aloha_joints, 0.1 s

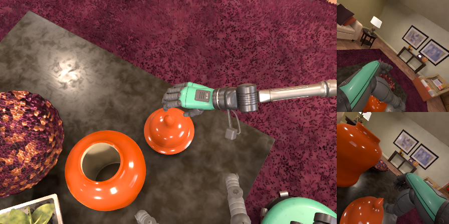R joints 24 51 -23 105 -164 27 -143, 623 -270 659, 45 8 -89, 88 16 45, 52, tips 15 14 124, 21 81 125, 4 80 125, -12 81 122, -27 83 109. L joints 120 42 -52 131 51 -99 145, 499 51 1191, 66 -69 -30, -72 -69 1, 96, tips 15 12 123, 21 -106 124, 4 -106 125, -13 -107 122, -28 -104 102. Torso joints 106. Camera 497 122 1632, 14 -36 -92, -94 -35 0
[2.092, 0.740, -0.901, 2.288, 0.895, -1.732, 2.526, 1.00, 0.015, 0.012, 0.123, 0.021, -0.106, 0.124, 0.004, -0.106, 0.125, -0.013, -0.107, 0.122, -0.028, -0.104, 0.102, 0.415, 0.898, -0.408, 1.836, -2.864, 0.479, -2.499, 0.54, 0.015, 0.014, 0.124, 0.021, 0.081, 0.125, 0.004, 0.080, 0.125, -0.012, 0.081, 0.122, -0.027, 0.083, 0.109, 0.106]

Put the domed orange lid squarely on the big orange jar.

[2.092, 0.740, -0.901, 2.287, 0.895, -1.732, 2.526, 1.00, 0.015, 0.012, 0.123, 0.021, -0.106, 0.124, 0.004, -0.106, 0.125, -0.013, -0.107, 0.122, -0.028, -0.104, 0.102, 0.423, 0.870, -0.416, 1.805, -2.870, 0.467, -2.517, 0.54, 0.015, 0.013, 0.124, 0.021, 0.080, 0.125, 0.004, 0.081, 0.125, -0.012, 0.081, 0.122, -0.027, 0.083, 0.109, 0.106]
